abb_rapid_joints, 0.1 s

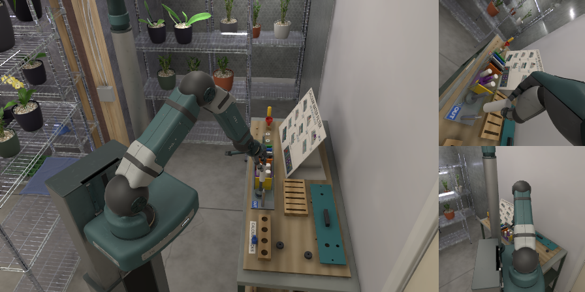R joints -85 48 105 -14 -25, 115 594 243, 27 9 -96, -25 97 2, 10, tips 15 29 124, 15 64 125, 7 44 67. Torso joints 880. Base. Camera 678 -343 1236, -50 59 -63, 78 63 -3
MoveAbsJ [-84.8,47.8,105.1,-13.7,-25.3], vmax, fine, tool0;
g_MoveTo 9.6;
Set_thumb [15.5,29.5,124.4];
Set_index [15.1,64.5,125.3];
Set_middle [6.6,43.5,67.0];
Set_torso [880.0];
Set_base [0.0,0.0,0.0];

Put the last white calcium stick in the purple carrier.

MoveAbsJ [-88.2,50.3,96.2,-7.8,-25.1], vmax, fine, tool0;
g_MoveTo 0.0;
Set_thumb [14.5,33.5,123.4];
Set_index [15.5,60.0,124.3];
Set_middle [6.6,44.3,66.1];
